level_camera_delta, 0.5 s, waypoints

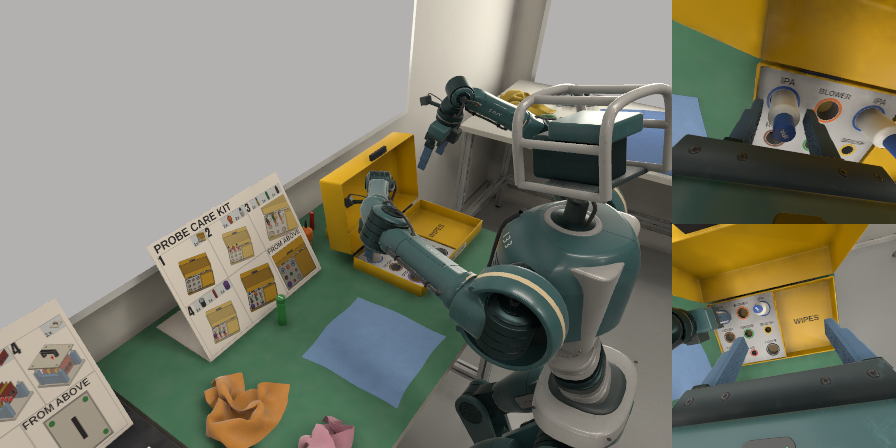R 265 677 1340, -22 96 17, 57 -1 82, 98. L 112 889 1202, 1 100 0, 59 0 80, 52. Base. Camera 1753, 0 56 83, 100 0 0

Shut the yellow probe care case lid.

R500500500 L499428493
